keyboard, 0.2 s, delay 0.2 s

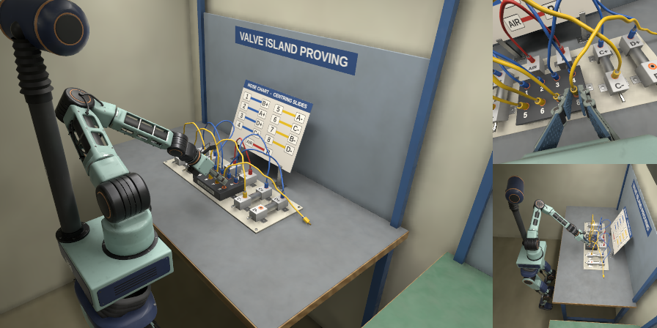R -90 810 1340, 51 75 42, 64 0 -77, 16. Base. Camera 899, 1 48 88, 100 -2 0

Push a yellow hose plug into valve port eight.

> f6 x16
